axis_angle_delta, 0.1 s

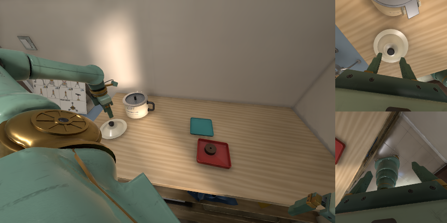R 382 -152 190, 0 0 -100, 0 -100 0, 110. L 207 636 125, -1 0 -100, 2 -100 0, 50. Base. Head 48 42. Camera 106 62 577, 50 55 -67, 74 -67 0

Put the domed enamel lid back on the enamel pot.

right position: 0.0 0.0 0.0
left position: -0.6 -0.1 -1.9; rotation: 0.00 0.02 1.00 2.7
base: 0.0 0.0 0.0
head: -0.2 0.0
